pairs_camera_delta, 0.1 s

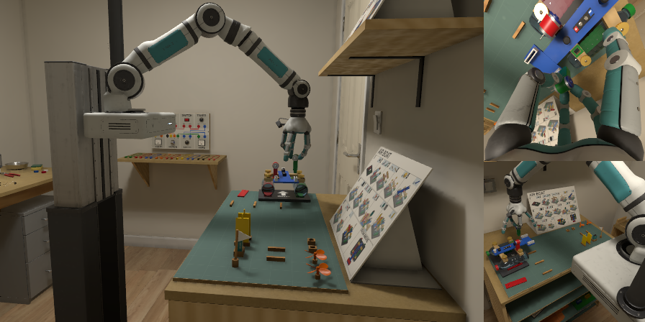R 211 -21 1352, -1 99 15, 97 5 -23, 22, tips 0 -19 146, 89 -29 145, 10 15 146, -11 16 146, -90 -29 145. Base. Camera 1245, 1 -99 -15

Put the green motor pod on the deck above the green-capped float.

position x=+1 y=+7 z=+42 rotation rx=+0.2 ry=-7.1 rz=-1.0 grip=-15 thumb thumb_x=+0 thumb_y=+24 thumb_z=-15 index index_x=+0 index_y=+0 index_z=+0 middle middle_x=-10 middle_y=-20 middle_z=-14 ring ring_x=+11 ring_y=-20 ring_z=-15 little little_x=+1 little_y=+0 little_z=+0 | base forward=+0 left=+0 turn_left=+0.0
